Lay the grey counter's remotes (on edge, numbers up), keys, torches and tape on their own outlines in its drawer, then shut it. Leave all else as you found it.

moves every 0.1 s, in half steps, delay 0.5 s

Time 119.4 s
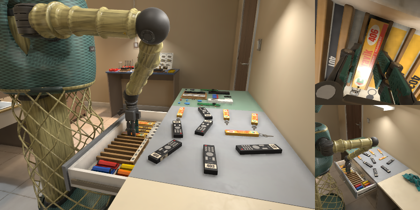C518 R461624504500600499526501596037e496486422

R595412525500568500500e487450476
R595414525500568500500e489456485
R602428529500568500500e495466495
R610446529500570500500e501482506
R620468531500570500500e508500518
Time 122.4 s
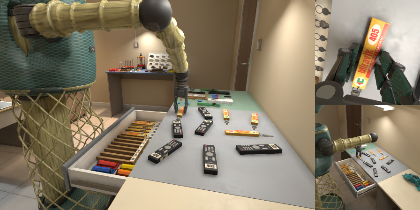C518 R534597523500600500597500475043e498476428

R500480500500500500491
R498454500
R496430499e494456484
R490418498500498500500e491450479
R474420488500486500500e485448468
R453434474500470500500e480454456
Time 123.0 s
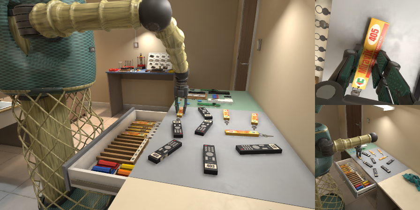C518 R534597523500600500597500475030e498476428

R445458470500452500500e480468456
R447482471500436502500e484484465
R449498473498430501500e485492468
R451500474498428500500e485494468
R449500473500428500500e485492470
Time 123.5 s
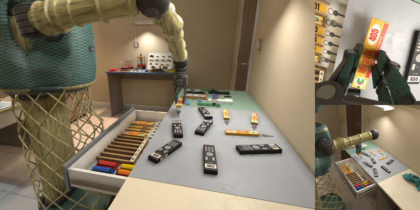C518 R532579522501600500598499479030e495464423

R447500473500428502500e485490470
R449500473498428501500e486494472
R448500475498428500500e486490474
R434506484500432500500e490490483
R415512494500438500500e495496495
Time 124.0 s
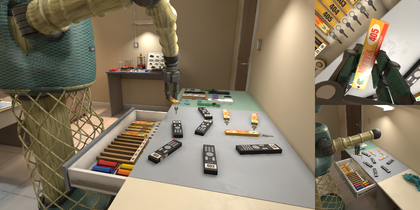C518 R518574514501600500593499536030e491458412

R408526505500454500500e504508507
R413544512500470502500e514526520
R440566510500484502500e519544525
R470586505500494500500e518566521
R490596500e515572516
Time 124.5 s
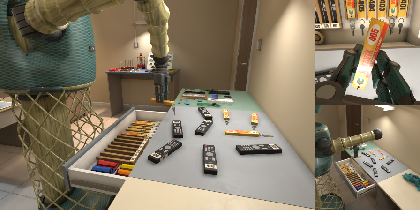C518 R500575507501600500545500589030e487456405

R495596497500500500500e512570517
R481584502e510566517
R463566510e508560518
R452544513e506550518
R445530516e506540518
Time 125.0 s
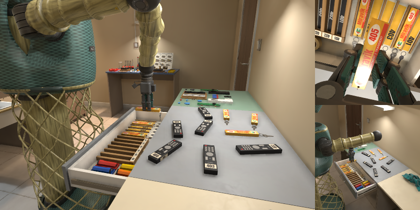C518 R484589509500600500526500597030e490465409

R447530514e504542517
R454538514e504544517
R467546509e501546513
R478540507e499542512
R486522505
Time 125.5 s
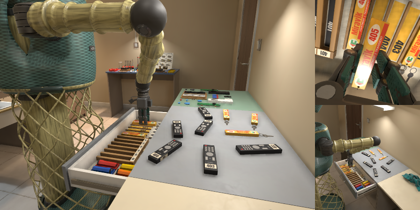C518 R476611510501600500526500597030e493484415

R493508502
hold
hold
hold
R500500500498500501500
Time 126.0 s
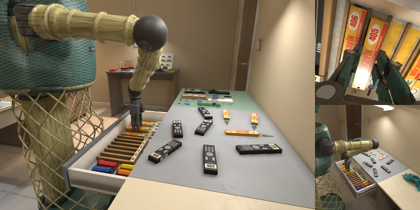C518 R466620513500600500526500597030e493493419

R500500502496500501500
R498502501493500502500
R498504501493500502500
R500504502493500502500
R500504502494500501500
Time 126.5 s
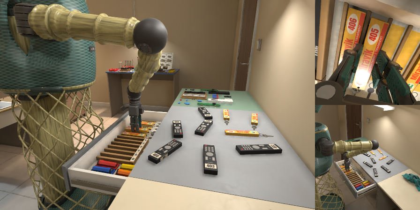C518 R466621513500600500526500597030e493494419

R500502502494500501500
R498502501493500502500
R498504501493500502500
R498504501493500502500
R500504502493500502500
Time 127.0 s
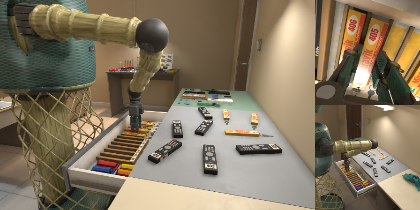C518 R465622514498600495526506596030e495494423

R500506502494500501500
R500508502e500512508
R500510502
hold
R500498500
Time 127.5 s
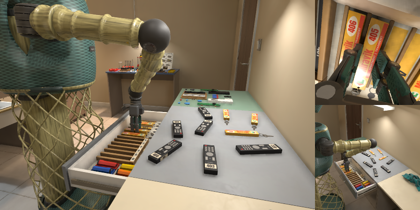C518 R465623514497599489526512596030e497494429

hold
hold
hold
hold
hold
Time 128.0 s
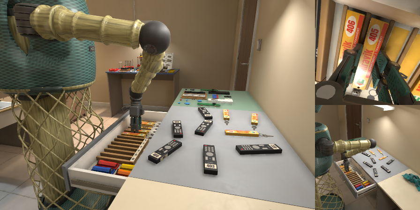C518 R465624514496599486526514596030e497495431

hold
hold
R500500500500500500510
R500500500500500502507
hold
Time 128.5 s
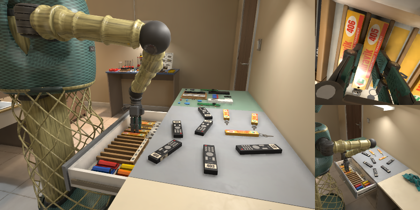C518 R465624514496599486526515596030e497495431

hold
R500492500
R500472500
R508448500500504498500e501462488
R531428499502514499500e495450468
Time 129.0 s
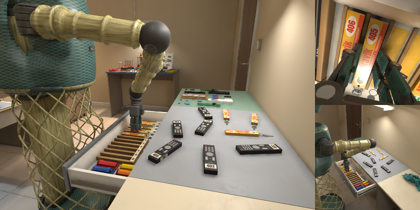C518 R465624514496599486526515595038e497495431

R556418497502524500500e492436455
R575414495502532500500e488438456
R585414498502538499500e486440454
R587414498502540499500
R593418498502540499500e484452463
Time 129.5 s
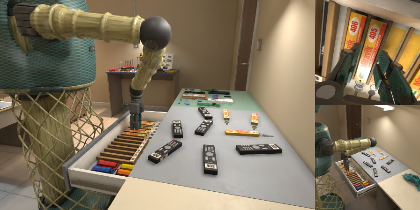C518 R465618514496599486527515595037e497491430

R601434498502540499500e486466466
R612454496502540499500e491478479
R618476495503538497500e497494495
R620496496503538497500e501512502
R622500496501538496500e505516512
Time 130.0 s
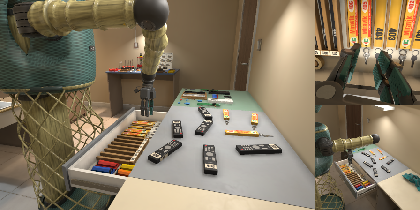C518 R485595513493599490554512583037e494474418

R623502494501538496500e507518514
R623502494501538496500e509520521
R624500497501538494500e510516525
R622504496501538494500e514522536
R625502495499538494500e515520541
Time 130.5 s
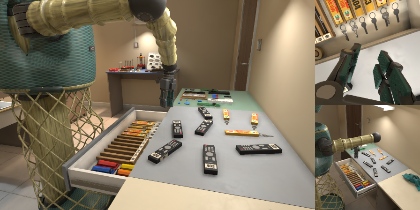C518 R515584513492600495581509558037e492470413

R620504496499538494500
R624500497499538494500
R620504498499538496500e516532563
R622502496499538494500e516538570
R614504495499536494500e515536576
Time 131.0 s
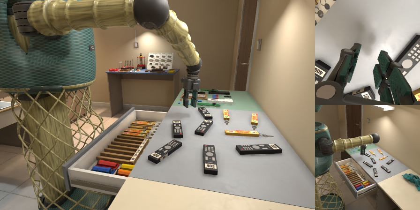C518 R549584512494600499596507526037e495475420

R603502498499532494500e513538581
R578502500497524495500e509534574
R551502500497516495500
R522502501
R506500499
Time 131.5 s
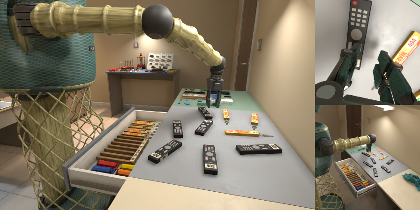C518 R582585510496600501599504490037e500483437

hold
hold
hold
R498518501500500500506
R497534503
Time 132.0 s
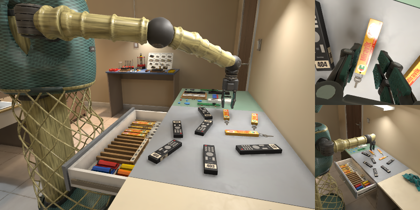C518 R600585510499600501595501470037e502490453

R497546505
R499546504
R498540501
R500528502
R498516501
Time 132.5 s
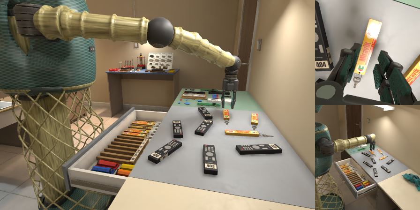C518 R600586510499600500596501471041e502491453

hold
hold
hold
R500500500500500500479
hold
